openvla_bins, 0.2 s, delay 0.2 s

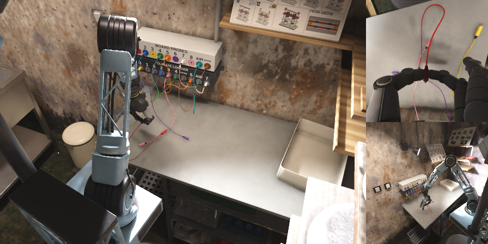R -206 -2 1542, 16 71 69, -82 -30 49, 5, tips 0 -17 157, 30 95 176, 0 11 160, -30 97 176. Base. Camera 1239, -2 -70 -72

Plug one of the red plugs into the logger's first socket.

128 115 94 112 150 89 0 128 128 128 128 128 128 128 128 128 128 128 128 128 128 128
